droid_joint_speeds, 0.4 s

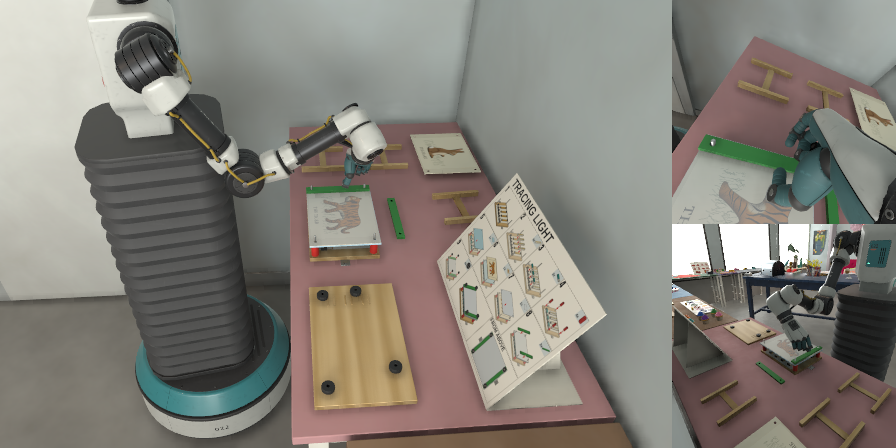R joints 26 2 91 44 -110 -48, 460 -124 91, -23 8 -97, 34 94 -1, 18, tips 17 24 107, 17 70 108, 6 44 73, -10 40 64, -21 40 57. Torso joints 446. Base. Camera 143 -1299 906, 19 76 -62, 97 -24 1

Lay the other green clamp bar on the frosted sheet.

[-0.12, 0.06, 0.11, -0.24, 0.47, 0.42, 0.82, 0.000, 0.000, 0.000, 0.000, 0.000, 0.000, 0.000, 0.000, 0.000, 0.000, 0.001, 0.003, 0.001, -0.003, 0.004, 0.000, 0.000, 0.000, 0.000]
